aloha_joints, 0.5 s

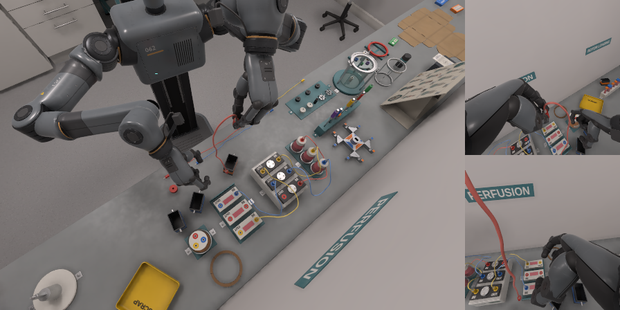R joints 60 68 -42 122 70 -68 95, 592 -82 1158, 2 61 -79, 96 -22 -15, 25, tips 17 18 108, 27 75 109, 6 44 75, -13 40 67. L joints 92 48 -37 96 77 -94 74, 588 16 1366, 0 -41 -91, -100 0 0, 0, tips 16 -40 122, 25 -59 126, 6 -44 120, -14 -43 57. Torso joints 665. Base. Camera 809 -139 1780, -33 23 -92, 46 89 6
[1.614, 0.842, -0.652, 1.677, 1.350, -1.641, 1.284, 0.00, 0.016, -0.040, 0.122, 0.025, -0.059, 0.126, 0.006, -0.044, 0.120, -0.014, -0.043, 0.057, 1.054, 1.195, -0.731, 2.127, 1.217, -1.184, 1.653, 0.26, 0.017, 0.018, 0.108, 0.027, 0.075, 0.109, 0.006, 0.044, 0.075, -0.013, 0.040, 0.067, 0.665, 0.000, 0.000, 0.000]

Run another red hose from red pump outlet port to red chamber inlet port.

[1.614, 0.841, -0.653, 1.678, 1.350, -1.641, 1.285, 0.00, 0.027, -0.083, 0.094, 0.022, -0.022, 0.105, 0.006, -0.028, 0.109, -0.013, -0.042, 0.057, 1.002, 1.303, -0.637, 2.116, 1.350, -1.165, 1.544, 0.27, 0.017, 0.018, 0.108, 0.027, 0.075, 0.109, 0.006, 0.044, 0.075, -0.013, 0.040, 0.067, 0.665, 0.000, 0.000, 0.000]
